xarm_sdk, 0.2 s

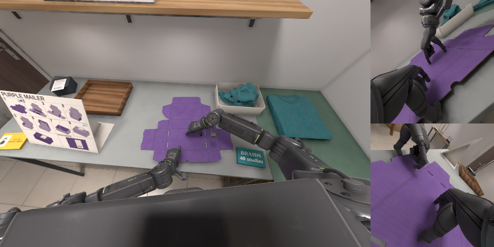R 447 -90 13, 1 -2 -100, 15 99 -1, 50, tips 11 -2 104, 9 84 105, 5 37 61, -8 34 54, -17 33 49. L 323 6 15, 13 -17 -98, -96 24 -17, 30, tips 12 -10 91, 13 -69 92, 5 -36 62, -8 -34 56, -18 -33 50. Base. Head -6 57. Camera 117 -6 663, 54 -5 -84, -10 -100 0
right.set_servo_cartesian([446.9, -90.2, 12.9, -179.2, 0.7, 171.5])
right.set_gripper_position(526)
right.move_thumb(10.7, -2.2, 104.4)
right.move_index(9.0, 83.8, 104.7)
right.move_middle(5.1, 36.9, 60.5)
right.move_ring(-8.0, 34.3, 53.7)
right.move_little(-17.5, 33.2, 48.8)
left.set_servo_cartesian([322.9, 5.7, 15.3, -170.1, -7.8, -105.5])
left.set_gripper_position(315)
left.move_thumb(11.6, -10.2, 91.4)
left.move_index(13.2, -68.9, 91.5)
left.move_middle(5.2, -36.4, 62.4)
left.move_ring(-8.2, -33.7, 55.6)
left.move_little(-18.2, -32.7, 50.2)
base.move(0.0, 0.0, 0.0)
head.move(-5.6, 57.4)

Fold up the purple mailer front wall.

right.set_servo_cartesian([443.9, -91.7, 3.1, -178.3, 0.2, 172.0])
right.set_gripper_position(523)
right.move_thumb(13.0, -2.4, 104.7)
right.move_index(13.0, 81.4, 105.9)
right.move_middle(5.1, 37.0, 60.2)
right.move_ring(-8.0, 34.3, 54.7)
right.move_little(-17.3, 33.2, 49.0)
left.set_servo_cartesian([330.6, 4.7, 23.1, -169.8, -7.8, -105.7])
left.set_gripper_position(152)
left.move_thumb(12.7, -15.1, 87.4)
left.move_index(13.2, -69.1, 91.6)
left.move_middle(5.2, -35.7, 62.3)
left.move_ring(-8.3, -33.8, 55.2)
left.move_little(-17.9, -32.7, 49.5)
